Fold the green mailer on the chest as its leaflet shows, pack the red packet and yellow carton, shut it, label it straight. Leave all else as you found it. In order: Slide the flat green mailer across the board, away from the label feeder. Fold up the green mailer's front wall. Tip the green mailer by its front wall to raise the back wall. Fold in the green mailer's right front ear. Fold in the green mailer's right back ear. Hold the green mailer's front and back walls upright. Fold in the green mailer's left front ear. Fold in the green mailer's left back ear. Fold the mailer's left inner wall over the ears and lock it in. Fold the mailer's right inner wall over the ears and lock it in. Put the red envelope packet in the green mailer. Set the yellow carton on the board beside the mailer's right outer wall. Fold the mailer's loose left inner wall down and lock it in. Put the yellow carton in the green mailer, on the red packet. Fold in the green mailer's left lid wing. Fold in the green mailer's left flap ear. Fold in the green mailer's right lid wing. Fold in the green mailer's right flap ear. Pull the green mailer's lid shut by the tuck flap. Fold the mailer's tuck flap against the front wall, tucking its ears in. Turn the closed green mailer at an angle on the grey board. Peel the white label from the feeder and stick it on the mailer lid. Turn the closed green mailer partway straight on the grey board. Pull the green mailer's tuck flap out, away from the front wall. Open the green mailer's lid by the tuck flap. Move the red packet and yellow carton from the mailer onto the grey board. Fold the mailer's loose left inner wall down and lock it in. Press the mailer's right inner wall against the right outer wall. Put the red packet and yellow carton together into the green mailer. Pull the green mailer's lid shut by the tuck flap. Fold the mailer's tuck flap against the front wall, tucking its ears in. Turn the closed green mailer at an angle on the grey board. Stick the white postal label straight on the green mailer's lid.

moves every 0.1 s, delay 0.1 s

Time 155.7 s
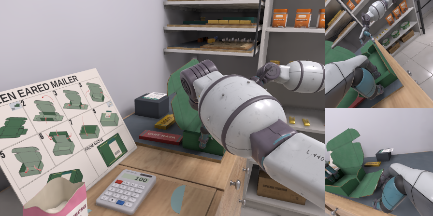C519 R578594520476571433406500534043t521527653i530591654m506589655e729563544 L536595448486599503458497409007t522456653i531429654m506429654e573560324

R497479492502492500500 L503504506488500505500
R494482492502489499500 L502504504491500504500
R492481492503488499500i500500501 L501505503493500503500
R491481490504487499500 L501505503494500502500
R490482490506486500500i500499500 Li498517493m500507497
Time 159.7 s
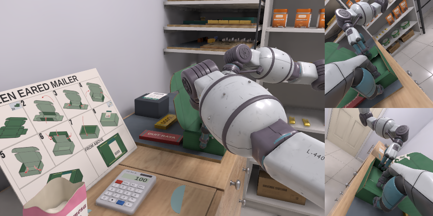C519 R558589492485599495450489414032t522533652i530585654m506586654e680560549 L536595448487599505459499409007t521456653i531429654m506428654e574560323

Rt499491501i500505501
Rt500496500i500503500m500503500
Rt501500500i500502500
Rt500501500m501501500
Rt500501500
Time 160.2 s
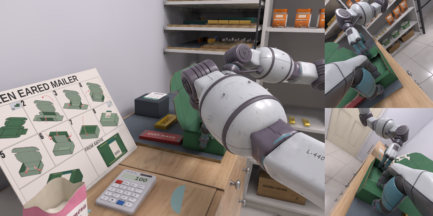C519 R558589492485599495450489414045t521526653i530591655m506591654e680560549 L536595448487599505458499409007t521456653i531429654m506428654e574560323

R499502500502498499500t500503500i500497500m500497500
R498505500506496498500t500503500i500498500m500499500
R498507499510495497500t501512498i500492499m500496499
R498509499512494496500t502522495i500485497m500493498
R498508500511495497500t501513497i500490498m500495499 Lt502483494i499511496m500506498
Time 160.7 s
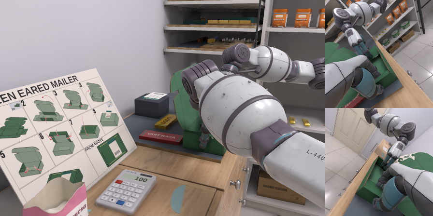C519 R557591492488599506455500411033t522533652i530586654m506586654e675558549 L536595448487599505458499409007t521456653i531429654m506428654e574560323

R499507501507497498500t500510498 Lt500498500i500501500m500501500
R501508501504499498500t500509498i500495499m500498500 Lt500501500i500499500m500499500
R501509502t500510498i500495499
R501509502502501499500t501510498i500494499m500497500 Lt500500499i500499500m500499500
R501507502t501511498i500494499m500497500 Li500499500m500498500
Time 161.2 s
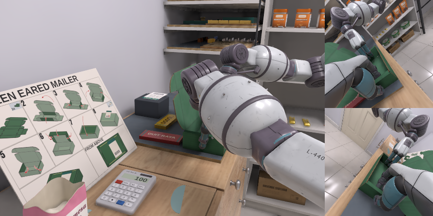C519 R557594493491599513457508410021t522539651i530580653m506582653e672557549 L536595448487599505458500409011t521459654i531427655m506427655e574560323

R501506502501500499500t501511498i500493499m500497500 Lt500503500i500495500m500495500
R501507502t501513497i500491498m500496499 Lt501508500i500491500m500492500
R501508502501500499500 Lt501511500i499489500m500490500
R501509503t502514496i500490498 Lt500507500i499493500m500494500
Rt502515496i500489498m500496499 Lm500497500
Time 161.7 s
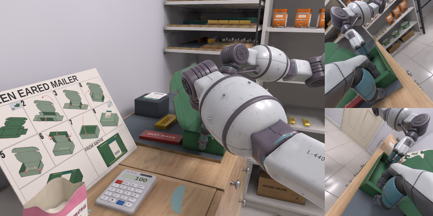C519 R558594493491599514457509410020t521540652i530580653m506581653e672557549 L536595448488599505458500409031t522468653i530416655m506417654e574560323

R501510504502500499500
Rt502517495i500488497
R501511504
R501512504t502518494i500487496m500494498
R501512504502500498500t502519493i500486496
R501513504
